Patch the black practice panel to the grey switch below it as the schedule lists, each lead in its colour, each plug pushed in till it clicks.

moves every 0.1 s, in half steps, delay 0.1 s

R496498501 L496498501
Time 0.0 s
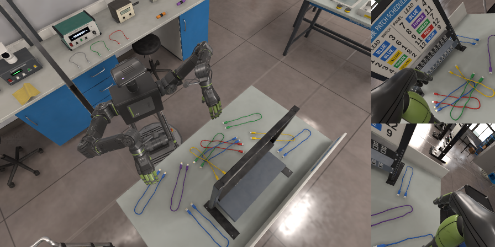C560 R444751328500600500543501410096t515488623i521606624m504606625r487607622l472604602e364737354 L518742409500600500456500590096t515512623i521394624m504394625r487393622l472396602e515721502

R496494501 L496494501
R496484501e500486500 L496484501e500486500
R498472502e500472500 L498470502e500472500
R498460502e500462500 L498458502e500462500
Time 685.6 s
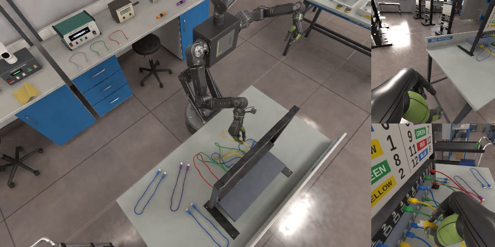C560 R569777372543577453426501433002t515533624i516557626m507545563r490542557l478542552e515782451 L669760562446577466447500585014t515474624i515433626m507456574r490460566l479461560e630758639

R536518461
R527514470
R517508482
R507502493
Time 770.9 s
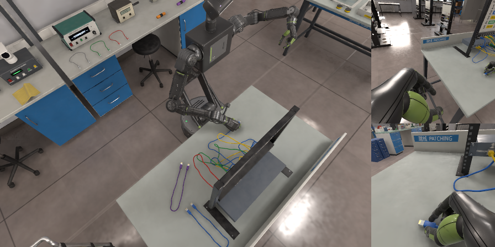C560 R576826434546576545570499429002t516534625i516559626m507544570r490540562l479539556e463790452 L657760552446577465446500584014t515474624i515433626m507456574r490460566l479461560e617758628

R498512502m500500497r500500497l500501498
hold
Rm500500497r500501498l500501498
hold
Rt499509497i501490496m500500498
R498504502t500515495i503485494r500501499l500501499
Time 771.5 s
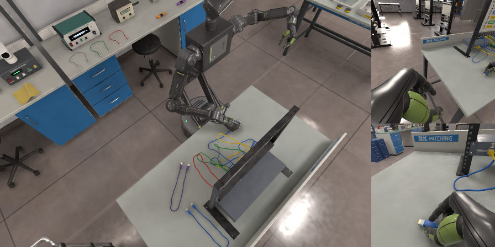C560 R576827434546576545570499429002t516534624i516558626m507544565r490541559l478541553e463790452 L657760552446577465446500584014t515474624i515433626m507456574r490460566l479461560e617758628

R498500502t500517494i503483493m500501498l500501499
Rr499501498
R496500499l500500499
Rm500500499r500501498
hold
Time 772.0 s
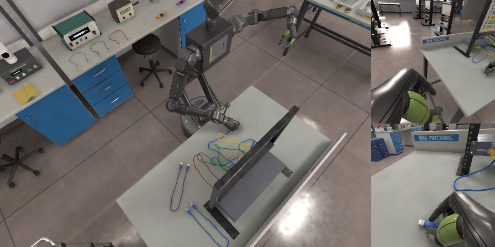C560 R576827434546576545570500429002t515535624i516558625m507545563r490542556l478541551e463790452 L657760551446577465446500584014t515474624i515433626m507456574r490460566l479461560e617758628

R498498500
R498492500
R498480498
R499458496500502498500
R497438495500506498500
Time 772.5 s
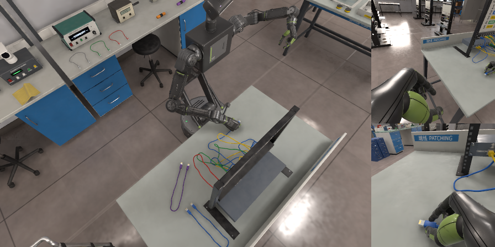C560 R575824434546577545570500429002t515535624i516558625m507545563r490542556l478541551e462789451 L657760551446577465446500584014t515474624i515433626m507456574r490460566l479461560e617758628

R494422487500514500500
R489410480500524500500
R488400472500532500500
R489400468500536500500
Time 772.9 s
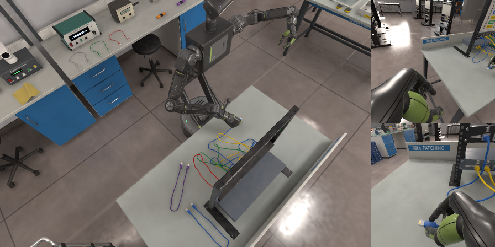C560 R574807430552576539560500420002t515535624i516558625m507545563r490542556l478541551e462787449 L657760551446577465446500584014t515474624i515433626m507456574r490460566l479461560e617758628

R489410466500538500500
R489428464500538500500
R492450462500538500500
R494468463500538500500
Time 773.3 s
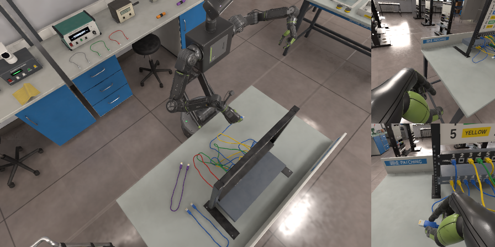C560 R572789422561576523536500407002t514535624i516558625m507545563r490542556l478541551e467788447 L657760551446577465446500584014t515474624i515433626m507456574r490460566l479461560e617758628

R492480462500538500500
R491484464500538500500
R491486464500538500500
R493488465500538500500
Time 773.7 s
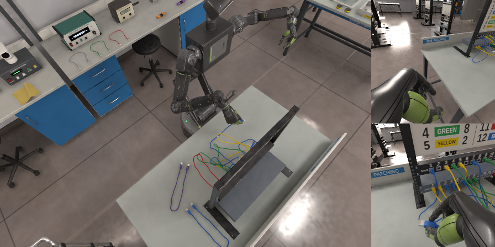C560 R571785414565576505508500400002t514535624i516558625m507545563r490542556l478541551e475791448 L657760551446577465446500584014t515474624i515433626m507456574r490460566l479461560e617758628

R494490463500538502500
R494488463500538502500
R492488462500538500500
R493488465500538500500t503517494r499501500e544496490
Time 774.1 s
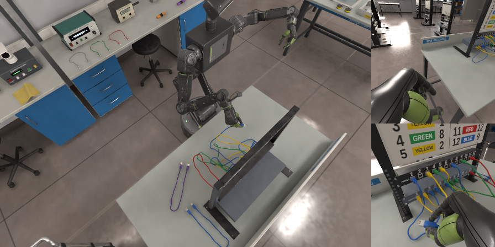C560 R570783405563576487479501402002t514535624i516558625m507545563r490542556l478541551e484792447 L657760551446577465446500584014t515474624i515433626m507456574r490460566l479461560e617758628

R493488465500538500500
R493486465498538500500
R493482465500538502500
R494478463500538502500
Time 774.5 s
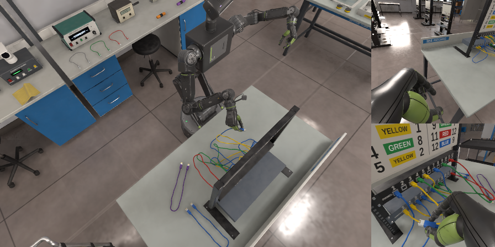C560 R569780396557576470453500412002t515535624i516558625m507545563r490543556l478541551e495790445 L657760551446577465446500584014t515474624i515433626m507456574r490460566l479461560e617758628

R496474463500538500500
R498474461500536500500
R506480460500528500500
R518492458500520500500
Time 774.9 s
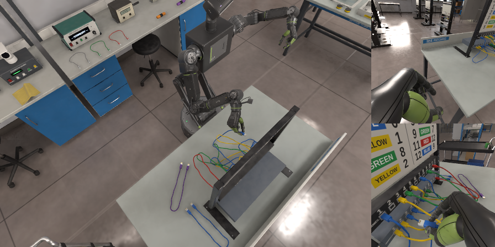C560 R568775387547577456431501428002t515535624i516558625m507545563r490543556l478541551e506786442 L657760551446577465446500584014t515474624i515433626m507456574r490460566l479461560e617758628

R531506456e534476489
R537514453
R539518455
R537518459
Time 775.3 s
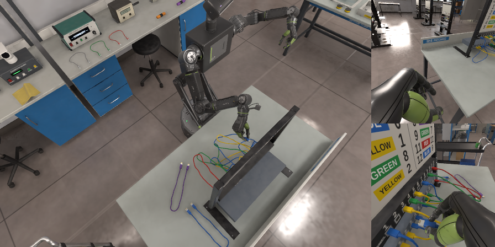C560 R575777377544577453426501432002t515535624i516558625m507545563r490543556l478541551e513781441 L657760551446577465446500584014t515474624i515433626m507456574r490460566l479461560e617758628

R527512470498500500500
R515508480
R505502491
hold
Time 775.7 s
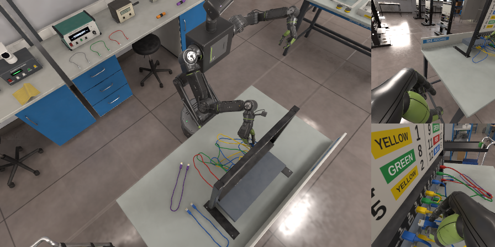C560 R581780371543577453426500433002t515535624i516558625m507545563r490543556l478541551e517779440 L657760551446577465446500584014t515474624i515433626m507456574r490460566l479461560e617758629

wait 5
R496498499
hold
hold
hold
hold
R501498496
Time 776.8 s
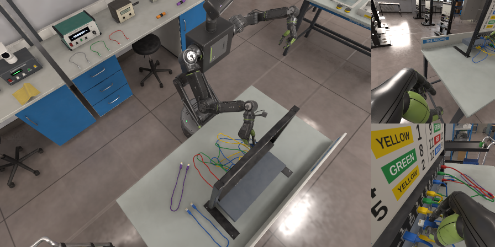C560 R581780371544577453426500432002t515535624i516558625m507545563r490543556l478541551e517779440 L657760551446577465446500584014t515474624i515433626m507456574r490460566l479461560e617758628

R505498491
R510498487
R508498489
R503496494
